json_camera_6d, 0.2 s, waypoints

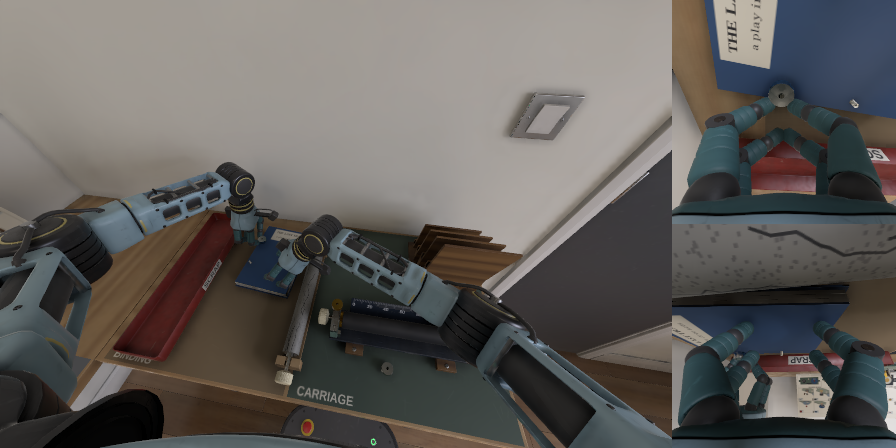R -152 118 625, -57 43 70, -26 71 -65, 61, tips 19 -39 131, 19 38 131, -19 38 131, -19 -38 131. L -257 44 705, -9 67 74, -8 73 -67, 11, tips 18 11 128, 19 -17 131, -19 -6 127, -19 5 127. Base. Camera 586, 0 -68 -74
{"right": {"position": [-0.152, 0.118, 0.625], "rotation": [0.780, 0.556, 0.288, -0.264, 0.709, -0.654], "gripper": 0.061, "thumb": [0.019, -0.039, 0.131], "index": [0.019, 0.038, 0.131], "middle": [-0.019, 0.038, 0.131], "ring": [-0.019, -0.038, 0.131]}, "left": {"position": [-0.257, 0.044, 0.705], "rotation": [0.993, 0.118, 0.017, -0.075, 0.735, -0.674], "gripper": 0.011, "thumb": [0.018, 0.011, 0.128], "index": [0.019, -0.017, 0.131], "middle": [-0.019, -0.006, 0.127], "ring": [-0.019, 0.005, 0.127]}, "base": [0.000, 0.000, 0.000]}

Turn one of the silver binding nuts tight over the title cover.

{"right": {"position": [-0.152, 0.124, 0.632], "rotation": [0.778, 0.559, 0.288, -0.265, 0.707, -0.656], "gripper": 0.064, "thumb": [0.020, -0.039, 0.131], "index": [0.019, 0.040, 0.132], "middle": [-0.019, 0.038, 0.131], "ring": [-0.019, -0.038, 0.131]}, "left": {"position": [-0.241, 0.034, 0.715], "rotation": [0.408, 0.724, -0.556, -0.912, 0.298, -0.281], "gripper": 0.000, "thumb": [0.018, 0.005, 0.127], "index": [0.019, 0.000, 0.125], "middle": [-0.019, -0.001, 0.126], "ring": [-0.019, 0.000, 0.126]}, "base": [0.000, 0.000, -0.001]}
